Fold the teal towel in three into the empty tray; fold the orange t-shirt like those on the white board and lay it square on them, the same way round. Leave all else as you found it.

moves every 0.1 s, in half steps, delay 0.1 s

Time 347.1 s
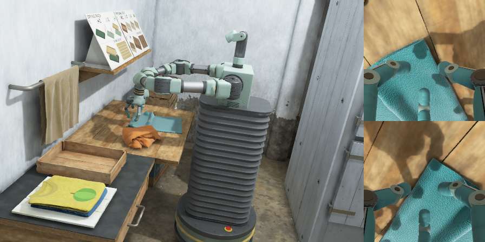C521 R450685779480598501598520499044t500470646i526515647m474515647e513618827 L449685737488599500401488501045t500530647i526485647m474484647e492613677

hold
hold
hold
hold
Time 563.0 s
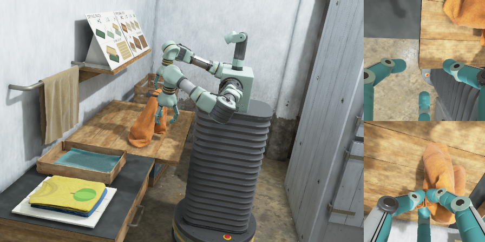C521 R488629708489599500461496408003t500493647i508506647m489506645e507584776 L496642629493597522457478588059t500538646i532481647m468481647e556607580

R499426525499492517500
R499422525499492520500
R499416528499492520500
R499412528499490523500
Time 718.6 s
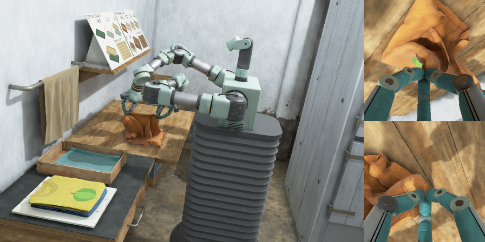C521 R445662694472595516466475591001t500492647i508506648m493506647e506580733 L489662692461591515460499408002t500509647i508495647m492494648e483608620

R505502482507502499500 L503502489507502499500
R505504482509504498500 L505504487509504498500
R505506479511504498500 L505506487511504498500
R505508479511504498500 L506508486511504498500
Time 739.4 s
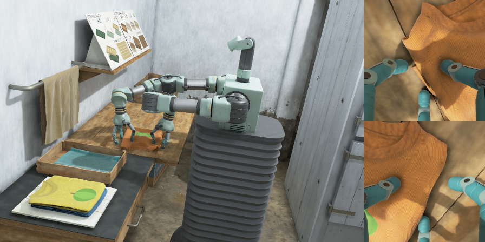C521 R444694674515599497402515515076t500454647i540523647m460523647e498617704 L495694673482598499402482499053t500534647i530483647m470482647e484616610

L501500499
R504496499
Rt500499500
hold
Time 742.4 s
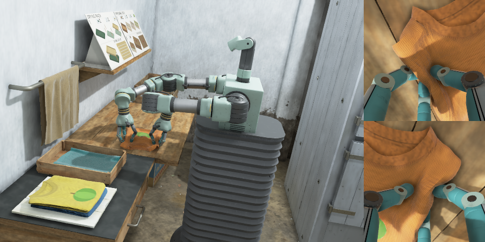C521 R449694674515599497402515516028t500476647i517510647m481511647e498616710 L491694673482598499402482499013t500519646i510494647m489493648e484616609

R509500498t500506500i496497500m505497500 L494500500i494503499m506504499
R507500499t500506499i495497499m506497499 L494500500i493503499m507504499
R507500499t500501499i495497499m506497499 Li493503498m503501498
R508500500i495497499m506496499 Li495501498m505502498
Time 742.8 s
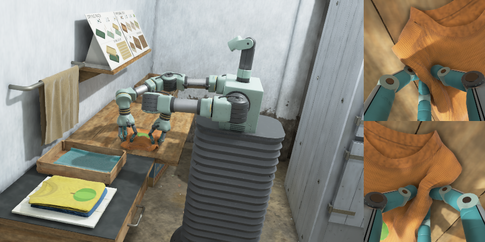C521 R450694673515599497402515516018t500480647i513508647m486508647e499616711 L490694673482598499402482499010t500519647i508496649m491495649e484616608

R510500499i495497500 Lt500489496i484508490m517509490
R510500499i495497500m506496499 Lt500480490i473515479m529516479
R511500498i495497499m506496499 Lt500474485i466518469m536520469
R511500498i494496499m506496499 L501500499i465518469
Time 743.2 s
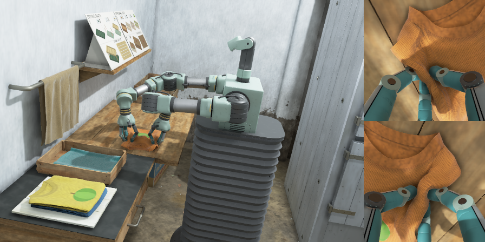C521 R451694673515599497402515515014t500480646i510506648m489507648e499615712 L490694673482598499402482499005t500516646i507498648m492497648e484616608

R511500498i493497499m503498498
R511502498i495498499
Rt500510496i485492490m516491490
Rt500520490i474486479m528484480
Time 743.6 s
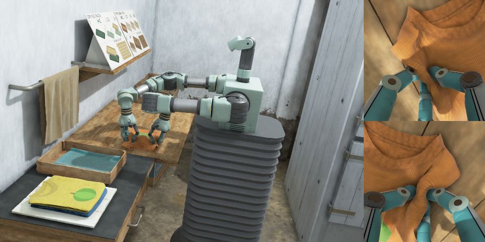C521 R452694673515599497402515515012t500479647i508504649m489506648e499615714 L490694673482598499402482499004t500515645i507498647m492498647e484616608

Rt500526485i467482469m535481470
Rt500524486i468484471m534482471
R504500499m533483472
hold
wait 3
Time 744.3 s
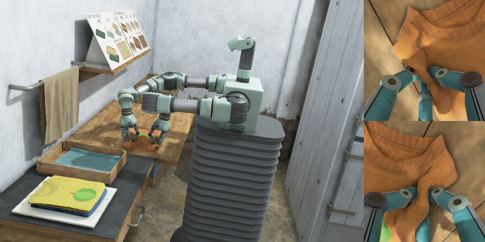C521 R452694673515599497402515516006t500483645i507501646m492502646e499615714 L490694673482598499402482499004t500515645i507498647m492498647e484616608

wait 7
R503496500 L503494500499500501500
R504488502499500501500 L501488501497500500500
R504482502497502503500 L503482503494500500500
R504476504494502505500 L504476504494500500500
R504472504493502504500 L505472506493500501500m534517470
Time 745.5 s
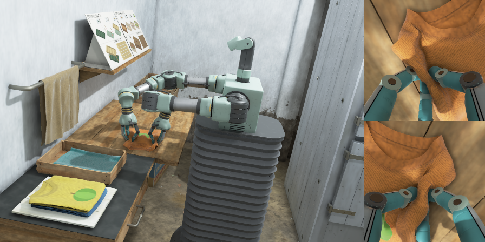C521 R452692673513599495402514516006t500483645i507501646m492502646e499614716 L490692673483598497402482499004t500515645i507498647m492498647e484614610

R505468506493502504500 L505470506493500501500
R505464506493502504500 L507468507493500501500
R504464507493502507500 L507466507492500500500
R502464509493502507500 L507464507492500500500
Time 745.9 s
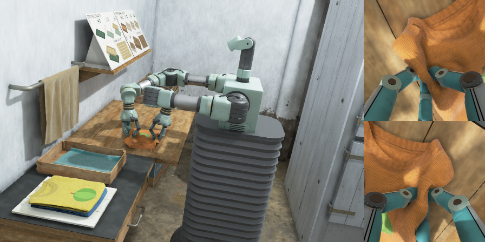C521 R453686675510599491402512517006t500483645i507501646m492502646e501610722 L490687675482598492402482500004t500515645i507498647m492498647e485609614

R504464510491502505500 L508464509492500500500
R502462511490504504500 L507464510492500500500
R504462513490504504500 L507464510490500501500
R506462513491504502500 L508462512490502501500
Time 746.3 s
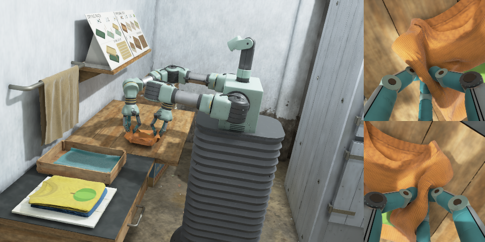C521 R453680677507599485402510518006t500483645i507501646m492502646e503608729 L491681676482598487402482501004t500515645i507498647m492498647e486604619

R508462515491504502500 L508462512490504501500
R509464516491504502500 L509464513489504499500
R509464516490504501500 L509466513489504499500
R511466517490504501500 L509466513490502501500
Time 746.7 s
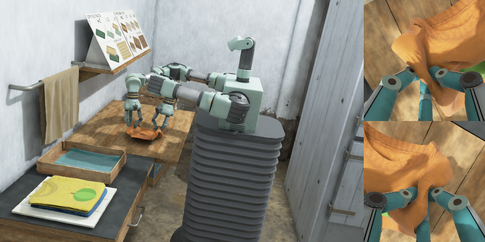C521 R453675679505598480402509520006t500483645i507501646m492502646e505606734 L492675679482597481402482504004t500515645i507498647m492498647e488599623

R511468517491504502500 L509466513490504501500
R511472517491502502500 L511468512492502500500
R512472516491502502500 L511472512492502500500
R511474515493502501500 L509474510493502501500
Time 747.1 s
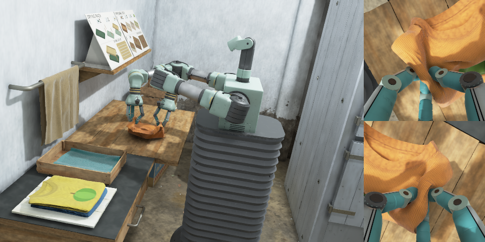C521 R455669683503596473403509521006t500483645i507501646m492502646e509604742 L494669681482595475402483507004t500515645i507498647m492498647e492593630

R511478515494504503500 L507478510493504501500
R508480512496502501500 L507480507
R507484510496502501500 L505484506497502500500
R504488504 L506488503497500500500
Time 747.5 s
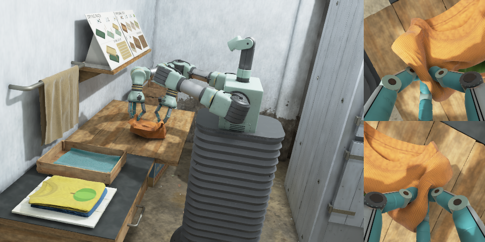C521 R456666685502595470403509522006t500483645i507501646m492502646e511603745 L495666683481594472402483510004t500515645i507498647m492498647e494591633

hold
hold
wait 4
R502496496
hold
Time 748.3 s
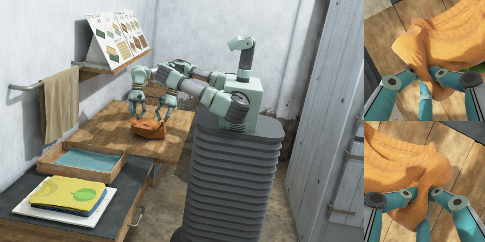C521 R456665686502595469403509522006t500483645i507501646m492502646e511603746 L495665684481594471402483510004t500515645i507498647m492498647e495590634

hold
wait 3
R504490502 L503490500
R504484504497502500500 L504484502497502500500
R507478507496502501500 L506478503
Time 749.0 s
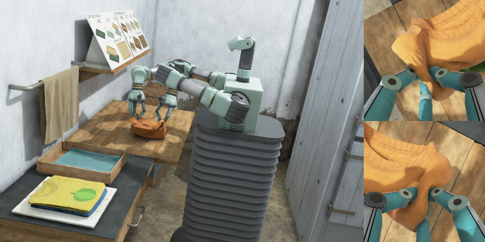C521 R456665686502595469403509522006t500483645i507501646m492502646e512602747 L495665684481594471402483510004t500515645i507498647m492498647e495589635

R508476509496502501500 L507476505496504501500
R508474509496502501500 L508474506496504501500
R507472510494502500500 L507472505494504500500
R508470512494504500500 L507470505494504500500
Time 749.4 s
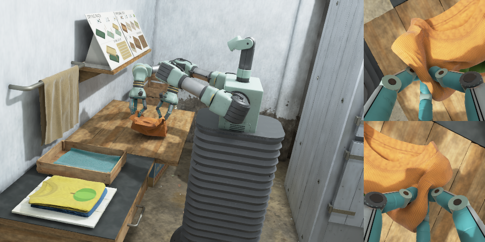C521 R457661688501594467403509524006t500483645i507501646m492502646e514601750 L496661685480593469402483512004t500515645i507498647m492498647e497586637

R508468512494506500500 L507470505494506500500
R508468515496508501500 L508468503496508501500
R508468517496508501500 L507468502496508501500i466517470
R508468517496508501500 L507468502496510501500
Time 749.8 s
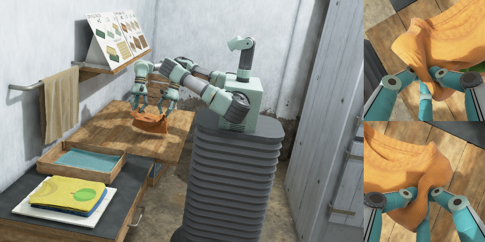C521 R458656690500593464404510526006t500483645i507501646m492502646e516600752 L497657686479592467403484516004t500515645i507498647m492498647e500583639

R508468517496510501500 L506470503496512501500
R508470517496512501500i468485472 L504470502496514501500
R508470520496514501500 L503472500496514501500
R508472520497514500500 L501472499497514500500
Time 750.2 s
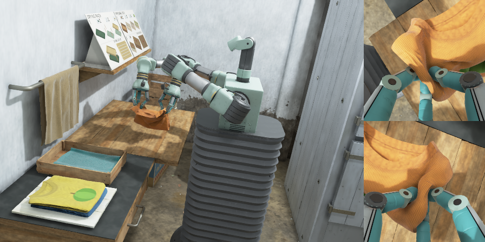C521 R459651694496592461406510533006t500483645i507501646m492502646e520598757 L497651687476591466404483524004t500515645i507498647m492499647e503577640

R506472522497516500500 L502472496497518500500
R507474523499520499500 L499472493499522501500
R507474526499524499500 L498474491499526501500
R509474527499528499500 L496476490500528500500
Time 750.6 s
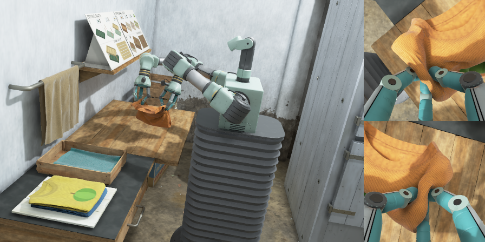C521 R460647698493591460409511541006t500483645i507501646m492502646e523597760 L497647687472590467407484534004t500515645i507498647m492499647e504574639

R510474529499530499500 L495476488500532500500
R513476532497534497500 L492476485500534500500
R514478530497534497500 L489476485499538501500
R517480530496536498500 L488478484499538501500
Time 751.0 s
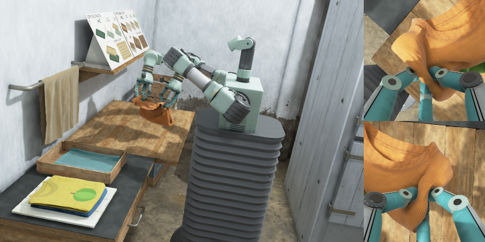C521 R461642704486591461420513559005t500483645i507501646m493502646e529595766 L495642685465590474417484553004t500515645i506498647m492499647e503569634

R519480529496536498500 L486480485500538500500
R520480528497538497500 L486482485500538500500
R520482525497536497500 L485482487500538500500
R519484523499536499500 L482484486500538500500
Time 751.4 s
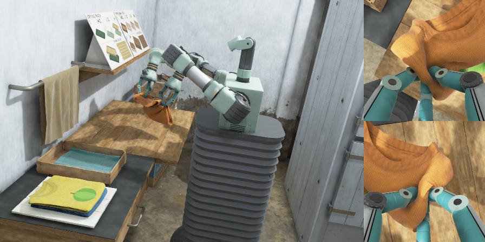C521 R464639710478590463436515575005t500483645i507501646m493502646e536595771 L492639683460590482432484572004t500515645i506498647m492499647e501565627

R519488521499534499500 L482488486500536500500
R519488518499534499500 L482490489500534500500e483504464
R521490516499532499500 L483490491500532500500e485506465
R521488516497532500500 L482490492500532500500
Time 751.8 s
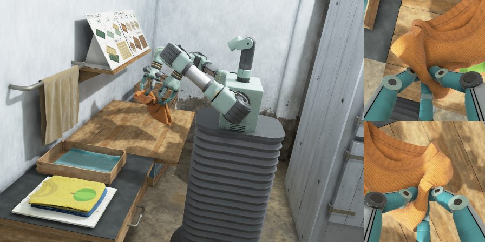C521 R466637714472590467451517586005t500483645i508501646m493502646e540595774 L489638682457590490448484584004t500515645i506498647m491499647e499564622

R519490515497530500500 L479490492500532500500
R518490514499530499500 L479488492500532500500
R518490511499530499500 L480490493500532500500
R519490509499530499500 L479492495500530500500
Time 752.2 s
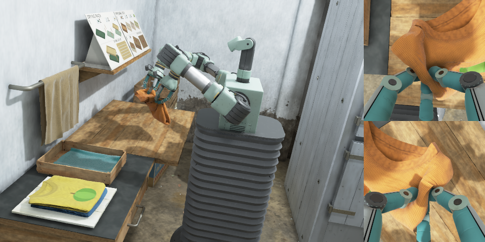C521 R469636717466590471469518593005t500483645i508501646m493502646e544595776 L485636681456590499466484593004t500515645i506498647m491499647e497565615

R518492508497528500500 L478492496501528501500
R518492508500528500500 L478492496501528501500
R517492506500528500500 L480492496500528500500
R517492504500526500500 L480494496500526500500
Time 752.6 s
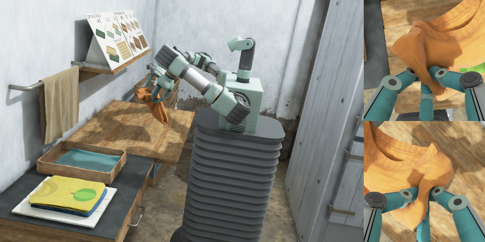C521 R473635720462590478489519597005t500483645i508501646m493502646e548594778 L480635681457590508486484598004t500515645i505498647m491500647e495566608

R515494502497524500500 L482494498500526500500
R513494502497524500500 L482496498500524500500
R514494501500522500500 L483496499500522500500
R513494502500522500500 L483496499501520499500
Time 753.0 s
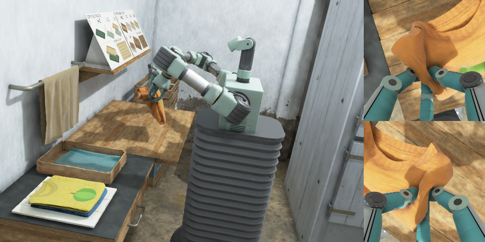C521 R475634721459589482502520598005t500483644i508501646m493502646e549594779 L477635681459590514500485599004t500515645i505498647m491500647e493567605

R513496499500520500500 L483494499503520500500
R511496498500518500500 L486494499501518501500
R511496498500516500500 L487496498501518501500
R509496498500514500500 L489498499500516500500
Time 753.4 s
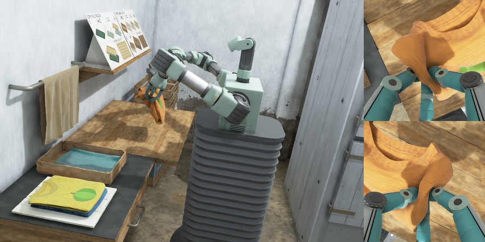C521 R476634721457589488515520597005t500484644i508501646m493502646e549593779 L474634682461590520512484598004t500515645i505498647m491500647e492568601

R509498498500512500500 L490498498500512500500
R506498497500508500500 L494496500500508500500
hold
hold
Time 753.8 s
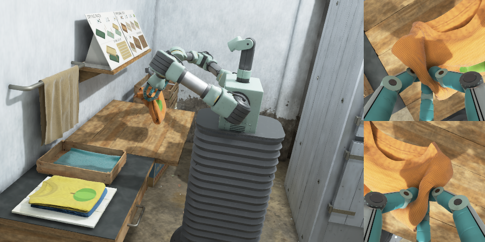C521 R477634721456589491522521595005t500484644i508501647m493502646e549593779 L472634682462590523520484597004t500515645i505498647m491500647e491570599

hold
hold
hold
L503498494
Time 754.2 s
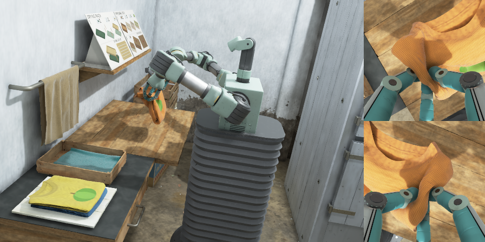C521 R478634722456589491522521595005t500484644i508501647m493502646e549593779 L472634682463590523521484597004t500515645i505498647m491500647e491570599

hold
hold
hold
hold
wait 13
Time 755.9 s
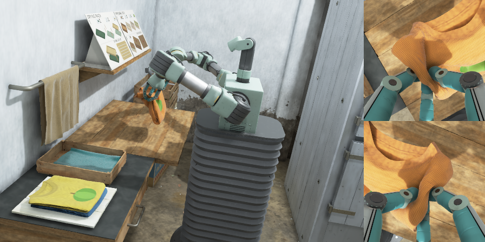C521 R477634722456589491522521595005t500484644i508501647m493502646e549593779 L472634682463590523521484597004t500515645i505498647m491500647e491570599

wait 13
B500502500
B501507500
B502515500
B502524500
B503532500
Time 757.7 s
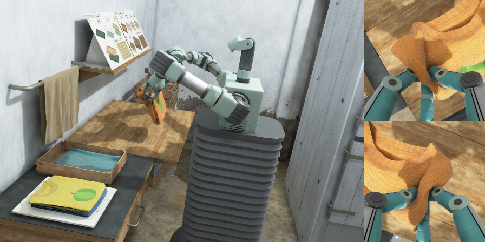C521 R477634720456589491522521595005t500484644i508501647m493502646e548593776 L471634680463590522521484597004t500515645i505498647m491500647e490570596

B504540500
B505548500
B505555500
B506560500
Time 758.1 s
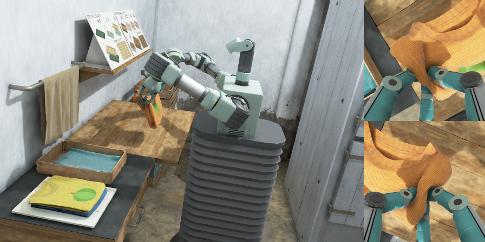C521 R473634703456589491522521595005t500484644i508501647m493502646e544592760 L467634664463590523521484597004t500515645i505498647m491500647e486570580

B506564500
B507568500
B507571500
B507573500
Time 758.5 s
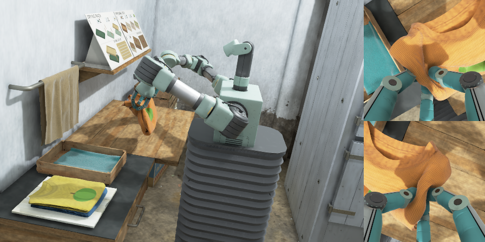C521 R467634678456589491522521595005t500484644i508501647m493502646e538593735 L461634638463590523521484597004t500515645i505498647m491500647e480570555

B507574500
B508574500
B507572500
B507570500
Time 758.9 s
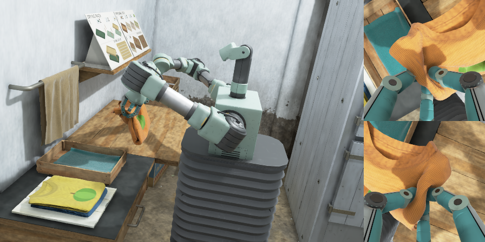C521 R459634648456589491522521595005t500484644i508501647m493502646e531593705 L454634609463590523521484597004t500515645i505498647m491500647e473570526

B506566500
L503496500 B506562500
B506557500
B505551500
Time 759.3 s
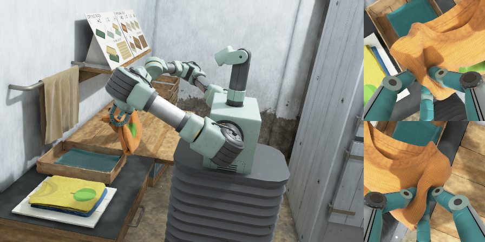C521 R452634618456589491522520595005t500484644i508501647m493502646e523593673 L446634578463590523521484597004t500515645i505498647m491500647e464570493

B504544500
B504536501
B503528500
B502520500
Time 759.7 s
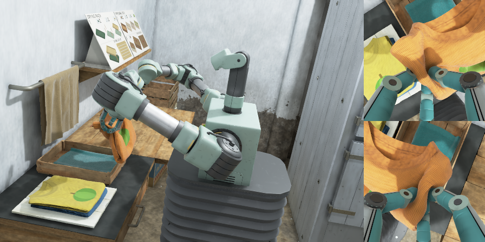C521 R448634602456589491522520595005t500484644i508501647m493502646e519593660 L442634562463590523521484596004t500515645i505498647m491500647e461570480

B501511500
hold
hold
hold
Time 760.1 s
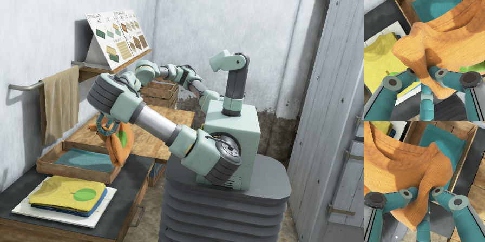C521 R446634597456589491522520595005t500484644i508501647m493502646e518593654 L440634557463590523521484597004t500515645i505498647m491500647e460570475

hold
hold
hold
hold
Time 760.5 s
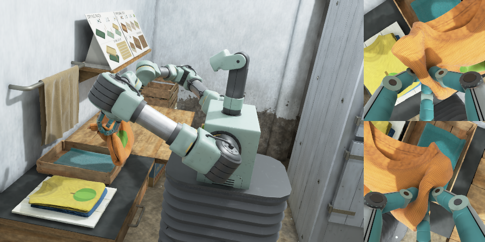C521 R446634597456589491522521595005t500484644i508501647m493502646e518593654 L441634558463590523521484597004t500515645i505498647m491500647e460570475

L503498500
hold
hold
hold
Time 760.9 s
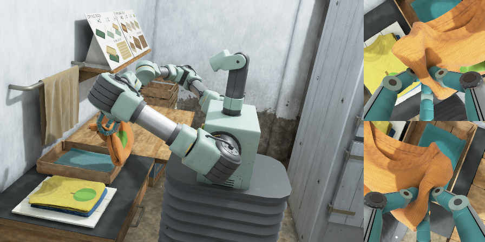C521 R446634597456589491522521595005t500484644i508501647m493502646e518593654 L441634558463590523521484597004t500515645i505498647m491500647e460570475

hold
hold
hold
hold
